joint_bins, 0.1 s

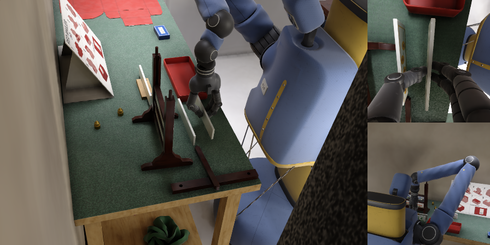R joints 138 19 -102 133 -58 39 28, 431 42 53, -7 0 -100, -100 -3 7, 2, tips 0 -13 176, 15 11 178, -15 11 177. Torso joints 320. Base. Camera 830 1099 1010, -22 -71 -67, -97 24 6

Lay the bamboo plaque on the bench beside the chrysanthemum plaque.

127 128 128 128 128 128 128 0 128 128 128 128 128 128 128 128 128 128 128 128 128
